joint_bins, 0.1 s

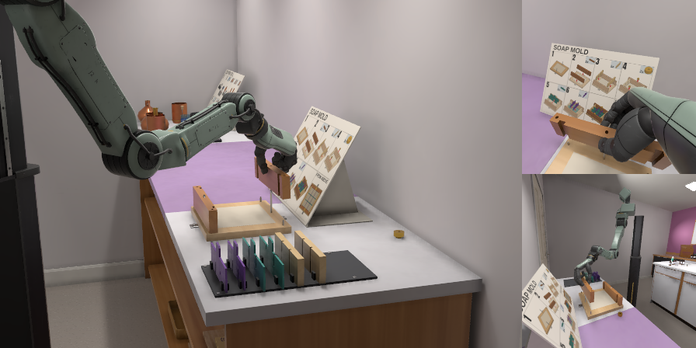R joints -80 26 80 -3 -60 48, 175 720 149, -34 37 -86, 73 68 0, 16, tips 19 34 148, 30 69 150, 8 70 150, -13 52 67. Torso joints 797. Base. Camera 984 -833 559, -46 85 -24, 88 48 -1

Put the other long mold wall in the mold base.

127 129 127 126 124 133 3 128 128 128 128 128 128 128 128 128 128 128 128 128 128 128 128
